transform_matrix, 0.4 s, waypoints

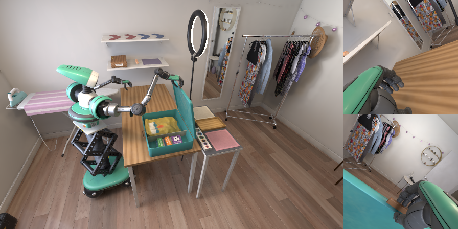R 548 -577 1306, 30 -19 -94, 76 -54 35, 19, tips 15 38 124, 21 71 126, 4 72 125, -13 72 122, -28 53 110. L 571 147 1046, 31 -2 -95, -95 3 -31, 44, tips 15 -17 124, 21 -76 125, 4 -77 125, -13 -77 121, -27 -79 109. Base. Camera -473 -1311 1895, 64 50 -58, 62 -78 2
right matrix: 0.573 0.764 0.296 0.548 0.820 -0.539 -0.194 -0.577 0.011 0.354 -0.935 1.306; gripper: 0.019; thumb: 0.015 0.038 0.124; index: 0.021 0.071 0.126; middle: 0.004 0.072 0.125; ring: -0.013 0.072 0.122; little: -0.028 0.053 0.110
left matrix: -0.033 -0.951 0.308 0.571 -0.999 0.030 -0.016 0.147 0.006 -0.309 -0.951 1.046; gripper: 0.044; thumb: 0.015 -0.017 0.124; index: 0.021 -0.076 0.125; middle: 0.004 -0.077 0.125; ring: -0.013 -0.077 0.121; little: -0.027 -0.079 0.109
base: 0.000 0.000 0.000

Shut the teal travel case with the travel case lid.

right matrix: 0.574 0.730 0.372 0.509 0.819 -0.516 -0.252 -0.544 0.008 0.449 -0.894 1.296; gripper: 0.010; thumb: 0.015 0.046 0.122; index: 0.021 0.065 0.125; middle: 0.004 0.070 0.125; ring: -0.013 0.071 0.122; little: -0.028 0.065 0.110
left matrix: -0.033 -0.951 0.309 0.570 -0.999 0.030 -0.015 0.147 0.005 -0.309 -0.951 1.046
